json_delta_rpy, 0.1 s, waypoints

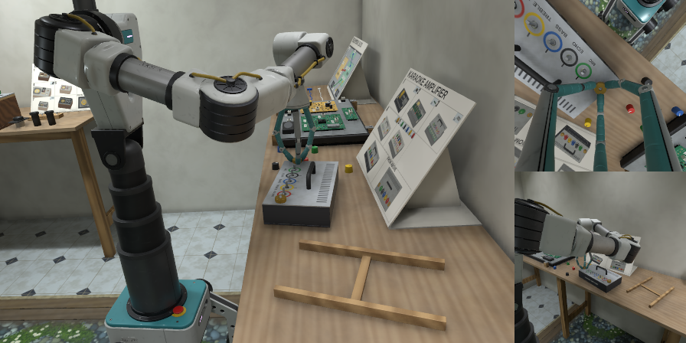R 485 31 70, 0 0 -100, -15 99 0, 18, tips 0 -16 198, 14 8 198, -12 8 198. Base. Camera 549 -999 471, -16 91 -38, 99 13 -9

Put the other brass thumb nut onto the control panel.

{"arm": {"position": {"x": -0.8, "y": -0.9, "z": -0.9}, "rotation": {"roll": 0.0, "pitch": 0.1, "yaw": -14.5}, "grip": 0.02, "thumb": {"thumb_x": 1.0, "thumb_y": 16.8, "thumb_z": -5.9}, "index": {"index_x": -22.4, "index_y": -15.0, "index_z": -10.1}, "middle": {"middle_x": 20.7, "middle_y": -12.6, "middle_z": -9.0}}, "base": {"forward": -0.1, "left": -0.1, "turn_left": 0.0}}
